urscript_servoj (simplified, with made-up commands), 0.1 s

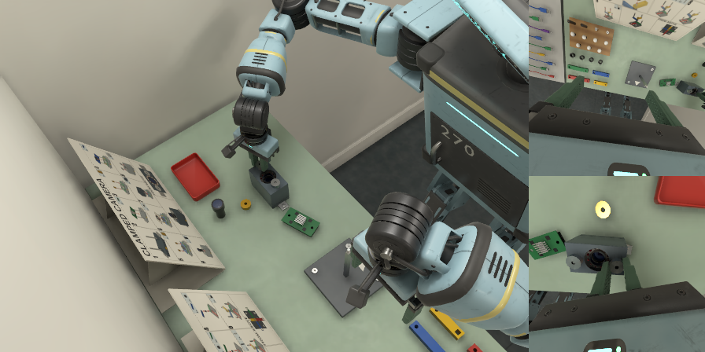R joints 100 75 -103 111 82 -74 -160, 399 -410 97, 1 0 -100, 30 -95 0, 22. L joints 116 22 -70 84 98 -115 65, 486 116 405, 0 0 -100, 0 -100 0, 110. Torso joints 487. Base. Camera 761 294 1208, -26 -50 -83, -81 58 -9
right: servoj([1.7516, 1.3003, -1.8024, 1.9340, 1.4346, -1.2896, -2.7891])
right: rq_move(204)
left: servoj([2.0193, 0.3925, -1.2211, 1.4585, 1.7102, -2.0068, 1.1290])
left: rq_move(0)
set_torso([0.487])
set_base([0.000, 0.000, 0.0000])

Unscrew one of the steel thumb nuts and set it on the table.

right: servoj([1.7509, 1.3027, -1.7987, 1.9376, 1.4356, -1.2931, -2.8454])
right: rq_move(229)
left: servoj([2.0190, 0.3932, -1.2208, 1.4598, 1.7105, -2.0068, 1.1297])
